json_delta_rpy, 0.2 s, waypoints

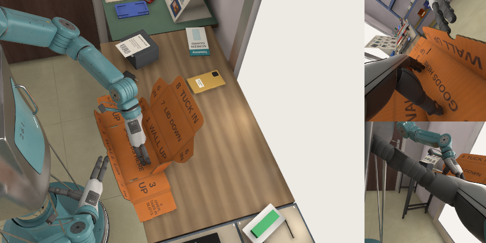R 228 -82 804, -14 56 -82, 66 67 34, 96, tips 122 2 32, 27 144 97, 9 153 101. L 421 6 814, 15 -1 -99, -5 100 -2, 96, tips 14 12 122, 21 -106 124, 4 -108 125. Base. Camera 330 -554 1883, 21 49 -84, 95 -29 6

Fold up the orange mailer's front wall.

{"right": {"position": {"x": 17.4, "y": 3.1, "z": 19.1}, "rotation": {"roll": -2.4, "pitch": 7.9, "yaw": -2.2}, "thumb": {"thumb_x": -0.8, "thumb_y": -1.6, "thumb_z": -0.6}, "index": {"index_x": 0.0, "index_y": -0.1, "index_z": 0.1}, "middle": {"middle_x": -9.0, "middle_y": 4.0, "middle_z": -5.0}}, "left": {"position": {"x": -2.6, "y": 1.9, "z": -15.2}, "rotation": {"roll": 0.6, "pitch": 0.7, "yaw": -0.1}, "grip": 0.93, "thumb": {"thumb_x": 2.7, "thumb_y": -4.5, "thumb_z": 1.1}, "index": {"index_x": -0.3, "index_y": 0.6, "index_z": 0.2}, "middle": {"middle_x": 0.7, "middle_y": -1.4, "middle_z": 1.3}}, "base": {"forward": -0.1, "left": 0.2, "turn_left": 0.0}}
